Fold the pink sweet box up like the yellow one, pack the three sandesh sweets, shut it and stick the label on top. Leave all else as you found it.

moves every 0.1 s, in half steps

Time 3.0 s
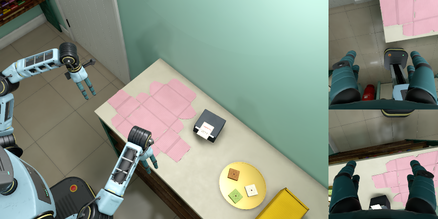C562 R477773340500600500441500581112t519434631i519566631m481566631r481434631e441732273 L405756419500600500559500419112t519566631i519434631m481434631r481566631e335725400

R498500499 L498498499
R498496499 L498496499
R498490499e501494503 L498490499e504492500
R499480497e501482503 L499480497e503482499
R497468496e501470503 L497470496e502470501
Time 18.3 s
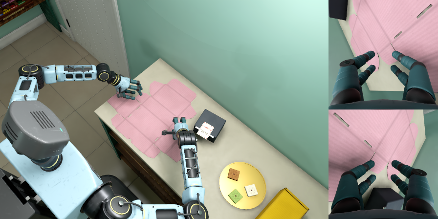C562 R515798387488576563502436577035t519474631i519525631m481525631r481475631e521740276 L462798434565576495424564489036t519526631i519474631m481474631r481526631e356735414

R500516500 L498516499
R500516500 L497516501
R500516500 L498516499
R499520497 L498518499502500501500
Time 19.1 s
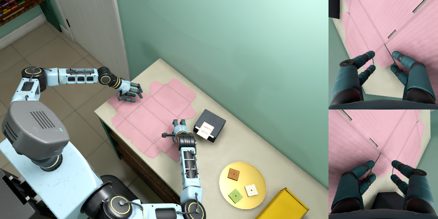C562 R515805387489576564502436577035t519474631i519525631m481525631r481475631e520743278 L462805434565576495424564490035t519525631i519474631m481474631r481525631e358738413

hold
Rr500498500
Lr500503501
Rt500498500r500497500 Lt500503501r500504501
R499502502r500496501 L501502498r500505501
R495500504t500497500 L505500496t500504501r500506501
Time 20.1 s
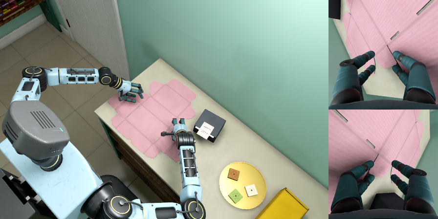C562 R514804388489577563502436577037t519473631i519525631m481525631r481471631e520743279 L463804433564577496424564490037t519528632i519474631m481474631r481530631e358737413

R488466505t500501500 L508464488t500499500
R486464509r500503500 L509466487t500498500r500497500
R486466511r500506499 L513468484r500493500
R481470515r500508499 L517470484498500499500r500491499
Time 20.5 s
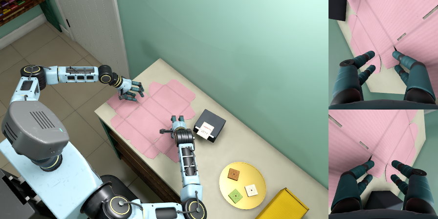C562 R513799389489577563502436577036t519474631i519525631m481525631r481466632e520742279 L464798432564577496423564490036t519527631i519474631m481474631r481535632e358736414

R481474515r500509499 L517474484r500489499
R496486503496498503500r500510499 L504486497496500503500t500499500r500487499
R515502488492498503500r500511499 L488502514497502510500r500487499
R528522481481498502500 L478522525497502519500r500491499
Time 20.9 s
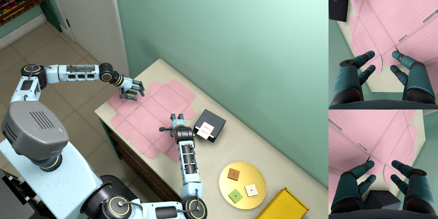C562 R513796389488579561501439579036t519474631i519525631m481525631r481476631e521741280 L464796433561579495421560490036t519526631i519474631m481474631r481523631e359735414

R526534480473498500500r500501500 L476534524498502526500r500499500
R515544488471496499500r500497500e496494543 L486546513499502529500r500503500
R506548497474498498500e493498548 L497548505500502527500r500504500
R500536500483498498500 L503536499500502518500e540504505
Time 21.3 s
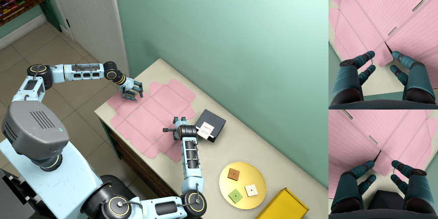C562 R516804387488587547500452588036t519474631i519525631m481525631r481475631e521740285 L462804435548588493412547490035t519526631i519474631m481474631r481525631e365736415

Le523500503
L499502497501500503500
hold
hold
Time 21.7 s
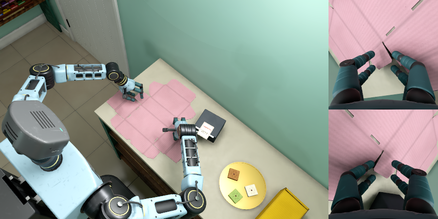C562 R516806387488588545499454589036t519474631i519525631m481525631r481474631e520740287 L462805435546589493411545491035t519526631i519474631m481474631r481526631e367736415

R485502508485498499500 L510504485500502513500
R473504517471498499500 L520508474500504527500
R467504525458496498500 L530506468498504539500
R468502526456496498500 L531502471498504544500
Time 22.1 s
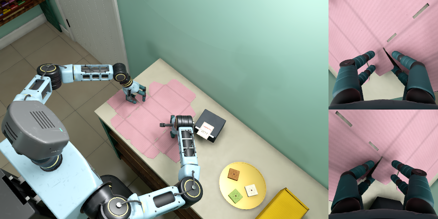C562 R512807389488594533498467594036t519474631i519525631m481525631r481474631e518739296 L465806432534594492406534492035t519526631i519474631m481474631r481526631e374736415

R470496527457490496500 L532498474498508544500
R469494525460484495500 L532492474501514541500
R470490523466476496500 L528488472502524535500r500500501
R469490520473468495500r500501501 L525488473501532528500
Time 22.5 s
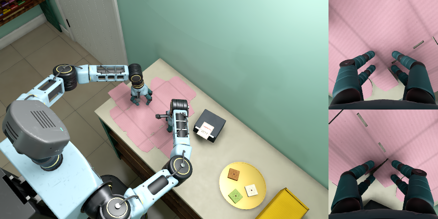C562 R507806394489599506487493599036t519474631i519526631m481526631r481473631e509735314 L470806427507599490400507502035t519526631i519474631m481474631r481527631e392734413

R472490515484462496500r500501500 L520490474502538519500
R473490513492458498500 L517490475502540510500r500499500
R477490510504458502500 L515492476501542498500
R478490509513460505500 L514492478497542487500
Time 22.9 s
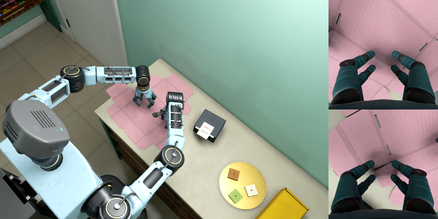C562 R503805397489599499463496593036t519474631i519526631m481526631r481474631e502733322 L473805423500599489403503526035t519526631i519474631m481474631r481526632e400733411

R484492505522464509500 L509492482493538478500
R487492503527468514500 L506490485487532473500
R488492501529470517500 L504490488484528469500
R490492502530472520500 L503492490483528468500
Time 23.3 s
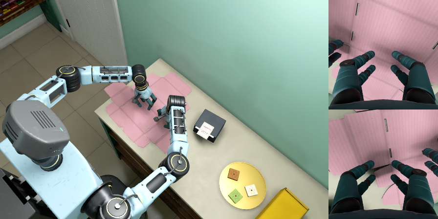C562 R500803398480597512446479582036t519474631i519526631m481526631r481474631e506735317 L475803421513597481412520543035t519526631i519474631m481474631r481526631e396734412

R490494502531474523500 L505494491481526468500
R495494502530476525500 L502496492479524467500
R496496500529478526500 L503496495476524467500
R497496501529478526500 L503498495476522467500
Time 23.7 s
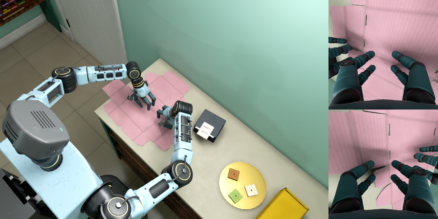C562 R499803399465591522440460570036t519474631i519526631m481526631r481474631e509739311 L476802419526591468424539551035t519526631i519474631m481474631r481526631e390737413

R492500503530486529500 L504502493475516467500e493520492
R491506504529494531500 L507506490473506466500e491522491
R487510507531500532500 L508508488472500467500
R488512510529504531500 L511510488472496467500
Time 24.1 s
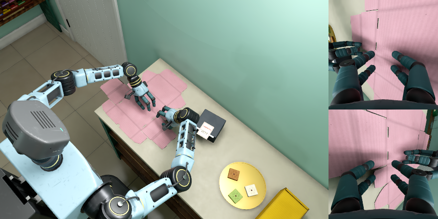C562 R497803401447576537447436556036t519474631i519526631m481526631r481474631e508744308 L478803418542576451438564546035t519526631i519474631m481474631r481526631e388741411

R490510506522504523500 L508508488481496476500
R495500502 L504500493
R501468494502500501500e516488490 L496466500498500499500
R509432487497502496500 L486432509501498503500r500501500
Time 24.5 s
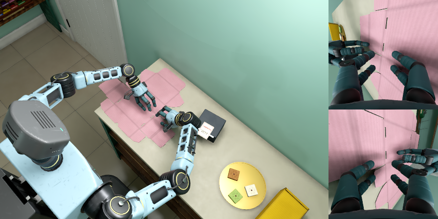C562 R496801401442570542453429552036t519474631i519526631m481526631r481474631e508747306 L479801417548570447443571541035t519526631i519474631m481474631r481525631e387744410

R521410477496512495500 L477410518504488505500
R527414465497520496500 L464414522505480503500
R532440442503510490500 L441442523512490499500
R531474419508492484500 L417474520516508495500
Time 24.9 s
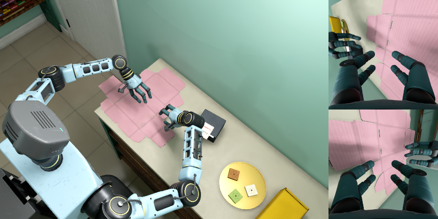C562 R501788395449572546453431556036t519474631i519526631m481526631r481474631e516743295 L472788421551573454439568540035t519526631i519474631m481474631r481526631e376739414

R511502400507484483500 L399502499516516495500
R487518390505484487500e521496398 L393514476513514496500e399482495
R463522384500490491500 L391520450509508500500e393476489
R450524384 L391522437
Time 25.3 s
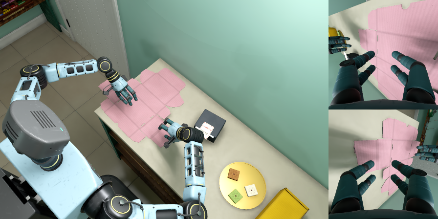C562 R499791376452575545444434550036t519474631i519526631m481526631r481474631e521742278 L453791417549576457444565550035t519526631i519474631m481474631r481526631e358736414

R444524386496498498500 L394524431501502503500
R444528390 L397528433501502503500
R452546405 L413546441
R463566424498498499500 L432562453
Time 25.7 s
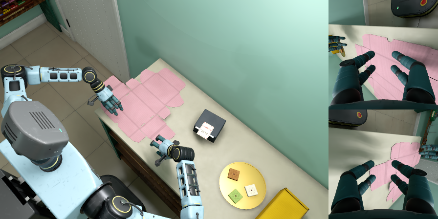C562 R490797358452576544443435551036t519474631i519526631m481526631r481474631e520740260 L436797406548577458443564551035t519526631i519474631m481474631r481526631e342730409

R477568454 L459566470
R489556478 L481554485
R496534495 L496534495
hold
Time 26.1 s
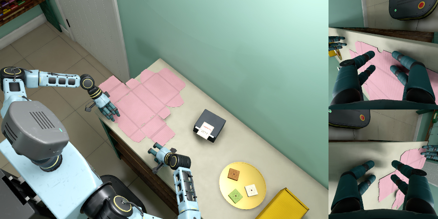C562 R488806355452576543443436551035t519475631i519526631m481526631r481474631e518742257 L433805404548576457443565551035t519526631i519474631m481474631r481523630e340731408

hold
Lt500501500r500504501
hold
R500498500r500499501 L503498499r500505501
R500490500t500498501r500498501 L517476515r500506501
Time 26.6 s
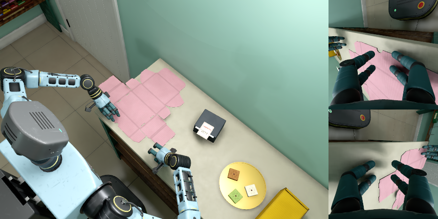C562 R488806354452577543443436551034t518475631i519526631m481526631r481475631e518742257 L433805404548577457443564551035t519525631i519474631m481474631r481523630e340731408

R504478502t500497501 L536456535499502502500r500507502
R504468505t500499500r500499500 L560456558r500504501
R508466506 L574472570500504500500r500499500e577528524
R511470510 L581488578500504500500
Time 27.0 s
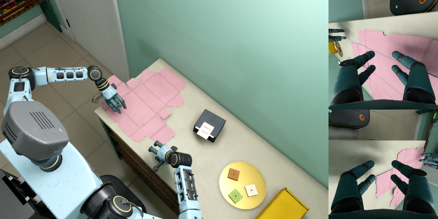C562 R489801356452577543443436551036t518474631i519526631m481526631r481474631e519741257 L443799414547577456444564552036t519526631i519474631m481474631r481528632e347734410

R515474515 L584496582503504499500
R519480519 L584498582502504501500
R521486520 L584502582503504499500
R523490521 L577514574
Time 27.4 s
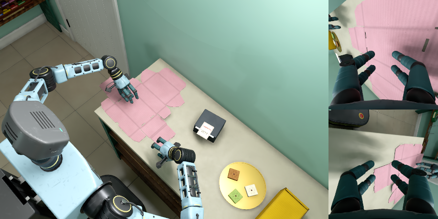C562 R492798358452577543443436551036t518474631i519526631m481526631r481474631e520740260 L456799427545576454445564553036t519526631i519474631m481474631r481527631e367739414

R520490522 L565530561503502499500
R515494515 L541534537502502501500
R509496509500502500500 L519530515
R515500519499508502500 L514518489
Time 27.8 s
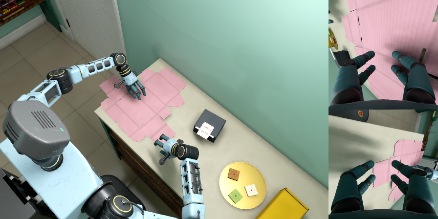C562 R496797362452577543443436551036t518474631i519526631m481526631r481474631e520741262 L465805435545576453446564554035t519526631i519474631m481474631r481526631e384741412

R525504533498516504500 L517508471503496499500
R534506547497522505500e500508538 L527504457
R539508552495526504500 L530504455
R540506552495526504500 L533504454500498500500
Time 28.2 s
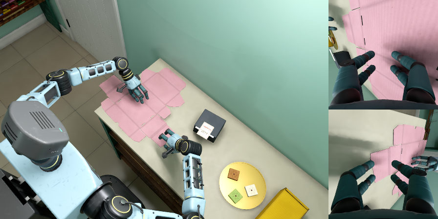C562 R501798369455576547451435558036t518474631i519526631m481526631r481474631e520742268 L469805430545577455445564554034t519525631i519474631m481474631r481525631e384742412

R541506551495526504500 L532504451500498500500r500502500e505504498
R540504550497524505500 L532504451t500502500
R539506552497526505500 L532502451498498499500t500503501r500503501
R539506552495526504500 L531502453498496499500r500503501
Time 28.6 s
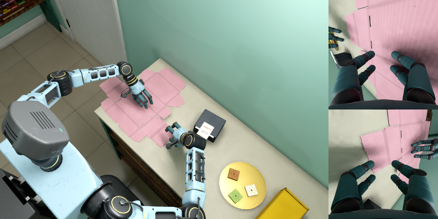C562 R509799379460576552464435567036t518474631i519526631m481526631r481474631e519744275 L475805422546577456445564554034t519525631i519474631m481474631r481525631e384742411

R538506549495524504500 L528504454t500503501r500503501
R525504533 L520504465t500503501r500503501
R512500515500508500500
Lt500504501
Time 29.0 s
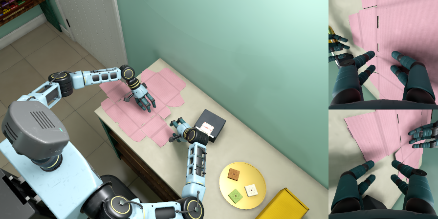C562 R513800385463576553471436571036t518474631i519526631m481526631r481474631e518745281 L478805417546577456444564553035t519525631i519474631m481474631r481525631e385743411

L499504493r500504501
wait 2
R498500499
hold
R500500500
R500500500
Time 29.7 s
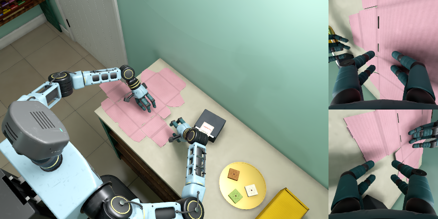C562 R513800385464576554471436571036t518474631i519526631m481526631r481474631e518745281 L479805417546577456444564553035t518526631i519474631m481474631r481526631e385743411

hold
hold
L490476511502500501500t501504500
L478452529504500505500
L464448560509502509500t500502500r500502500
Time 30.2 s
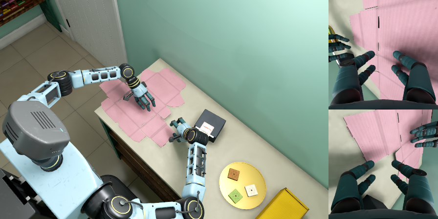C562 R513800385464576554471436571036t518474631i519526631m481526631r481474631e518745281 L478803418546578457444563553038t519528631i519474631m481474631r481528632e384742412

L451468581513504514500t500498500r500499500
L447486594516504517500r500498499
L444492599518504518500t500498500
L444494599518504518500
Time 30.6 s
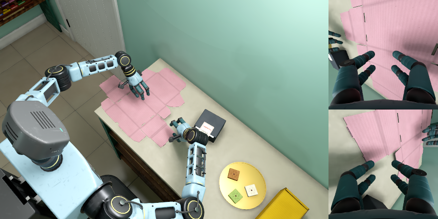C562 R513800385464576554471436571036t518474631i519526631m481526631r481474631e518745281 L469798434538585463440553560037t519527631i519474631m481474631r481527631e384737414

L442496598518504518500r500499500
L440502595519502519500
L435512590521502520500
L435530577523502521500
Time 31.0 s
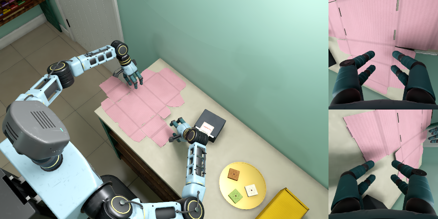C562 R513800385464576554471436571036t518474631i519526631m481526631r481474631e518745281 L458798452528592472436540566036t519527631i519474631m481474631r481526631e388732415

L441544562519500519500
L461546536515500515500
L482536513
L504520493
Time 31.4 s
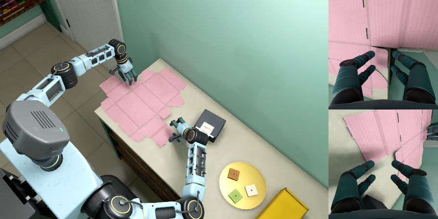C562 R513800385464576554471436571036t518474631i519526631m481526631r481474631e518745281 L451805460519596480433528569036t519527631i519474631m481474631r481526631e392732414

L516508479e505500498
R498502499495496497500 L521500468499498497500e495500502
R498504499489492494500 L523498460496498495500e486502502
R496504500487488491500 L524498454495498493500
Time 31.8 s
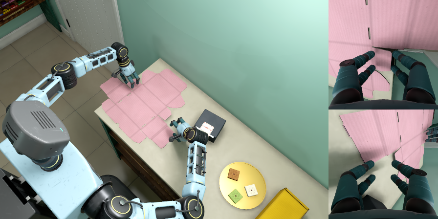C562 R513801385464577552469437572036t518474631i519526631m481526631r481474631e518744283 L454807457519596480433528569036t519527631i519474631m481474631r481526631e391733414

R496504500485488490500 L524498454493498492500
R496504498483486489500 L525496452493498492500
R496504498483486489500 L524496454492496494500
R496504498485486490500 L525496452492496494500
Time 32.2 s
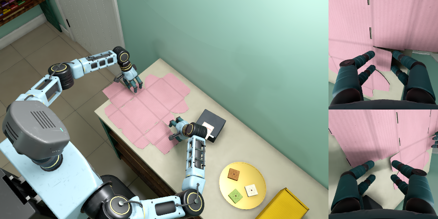C562 R513802385465584541459447575036t518474631i519526631m481526631r481474631e519743288 L459806448524594476433534566036t519527631i519474631m481474631r481526631e387734415

R496506500485488490500 L525498452492496494500
R497506501485488490500 L524498454493498492500
R496504500485488490500 L522498457495498493500
L516498470
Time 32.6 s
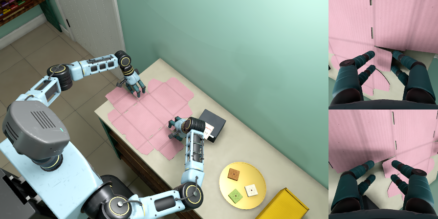C562 R513803385467590530451457575036t518474631i519526631m481526631r481474631e518741293 L463806441528592473433539563036t519527631i519474631m481474631r481526631e385736414

R498500499495494497500
R499500497498498499500 L502496492498500499500
hold
L499498497
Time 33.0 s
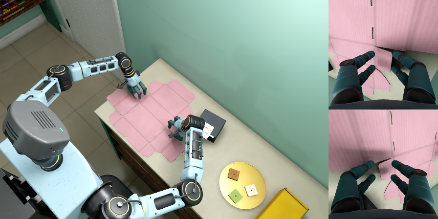C562 R513803385468591527448459575036t518474631i519526631m481526631r481474631e518741295 L465806439529592472433540563036t519527631i519474631m481474631r481526631e385737414

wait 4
R499498497
hold
hold
R487506495500504500500 L499498497502504501500
R475514496500508500500 L501498498504506502500
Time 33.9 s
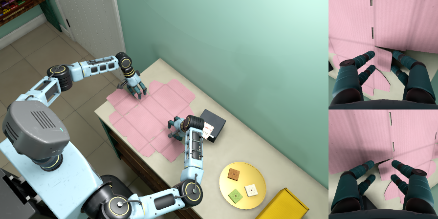C562 R511804385468591527449459576036t518474631i519526631m481526631r481474631e518741295 L465806439529592472434540564036t519527631i519474631m481474631r481526631e385737414

R470516500 L501498498504506502500
R476506508
R484492510 L501492494504502505500
R488480510e501488512 L506486489509500509500
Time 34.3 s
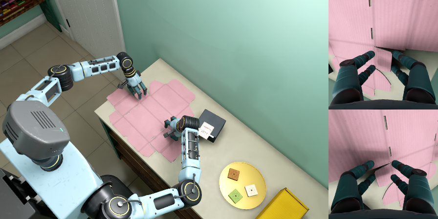C562 R508805386469591528451459577036t518474631i519526631m481526631r481473631e517742295 L465806438526593473435537566036t519527631i519474631m481474631r481526631e386736414

R492476507 L510480485512500511500
R490474506r500501500 L513480484514500512500
R487478507498500499500r500502500 L514482482513500514500t500499500
R486480511496500498500 L515484481513500514500
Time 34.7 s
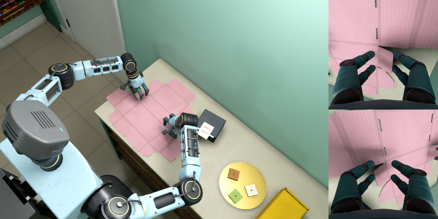C562 R506801387469591528451460577036t518474631i519526631m481526631r481472631e517740296 L467803437520596480432528568036t519527631i519474631m481474631r481527631e388734415

R484484514495498497500r500503500 L516486481513500514500t499499500
R484488514494498495500r500504499 L515490483513500514500r500499500
R487492511 L511494488
R493494505497500496500 Lt500498499
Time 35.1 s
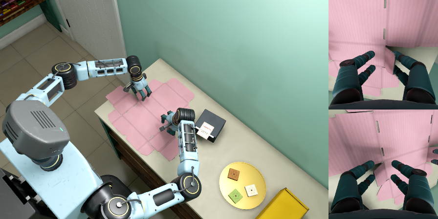C562 R504799390472593524449464578036t518474631i519526631m481526631r481473631e516739300 L469801434512598488430517570036t518527631i519474631m481474631r481527631e392732414

Rr500504499 L500498496502500501500r500498500
Rr500504499
Lr500499500
Rr500504500
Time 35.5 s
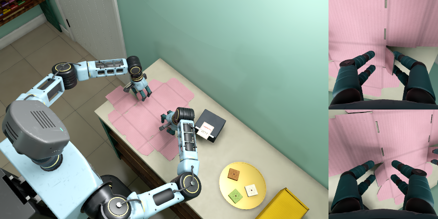C562 R504799390472593524449464579036t518474631i519526631m481526631r481474631e516738300 L469801434512599488430517570035t518526631i519474631m481474631r481526631e392732414

L499498497
R498498499504500502500 L500500496
R496494500506502505500 L503504495502502501500
R494488503512502508500 L505508494503502504500
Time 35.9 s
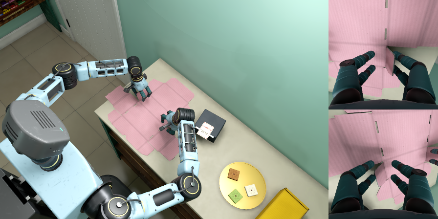C562 R504799390471592526450462578036t518474631i519526631m481526631r481474631e516739300 L470802434511599488431516570035t518526631i519474631m481474631r481526631e392732414

R491484504516502513500 L505510494504502505500t501499501
R492486507519502512500 L505508494504500505500
R491490509517502511500r500503499 L503506495505500503500
R486496513510498507500 L504504493505500503500
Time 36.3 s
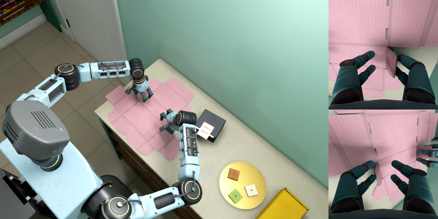C562 R502796392466587534454452575036t518474631i519526631m481526631r481475631e517740296 L471803433509599491431513571036t519526632i519474631m481474631r481526631e395733413

R482506518496492498500 L505504491504500505500r500500499
R477518522483488489500 L508504488t500499499
R475526526476486481500r500501500 L512502486503500504500t499499499
R480524521476488481500 L509502487504500502500r500499500
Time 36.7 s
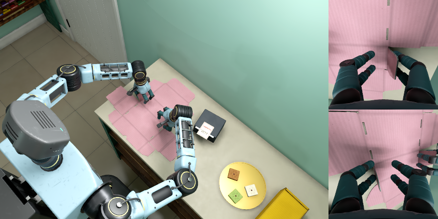C562 R499799395467591527448459575036t518474631i519526631m481526631r481476631e514740304 L472804432507600493430510571036t519526631i519474631m481474631r481527631e397733412

R487514511r500500501 L506500489504500502500
R494506503492498494500 Lr500498500
hold
R499500497r500499500
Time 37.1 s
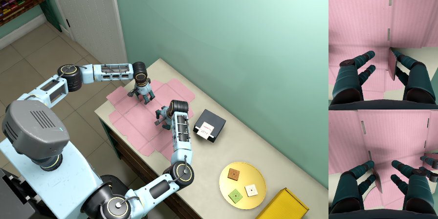C562 R498801397472594519444468576036t518474631i519526631m481526631r481475631e511738310 L473804431506600494430508571036t518526631i519474631m481474631r481527631e398733412

Lr500498500
hold
hold
hold
R496502503502496501500 L506498489492500494500
